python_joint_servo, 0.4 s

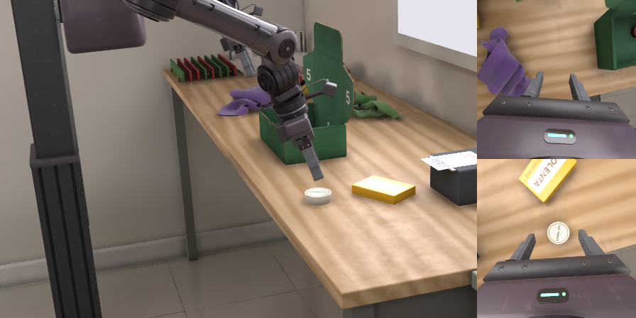R joints 68 86 -97 113 -47 -23 123, 415 -409 75, 31 -8 -95, -25 -97 0, 84. L joints 50 68 -58 119 -72 -22 115, 451 241 155, 30 -14 -94, -29 -95 5, 50. Torso joints 841. Base. Camera -52 -1795 585, 20 93 -31, 97 -24 -7
right.servo_j([1.189, 1.505, -1.699, 1.970, -0.825, -0.406, 2.149])
right.gripper.move(0.084)
left.servo_j([0.868, 1.191, -1.009, 2.084, -1.262, -0.377, 1.999])
left.gripper.move(0.050)
torso.move(0.841)
base.move(0.000, 0.000, 0.000)

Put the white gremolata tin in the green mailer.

right.servo_j([1.149, 1.489, -1.721, 1.930, -0.747, -0.405, 2.110])
left.servo_j([0.868, 1.190, -1.010, 2.085, -1.263, -0.377, 2.001])
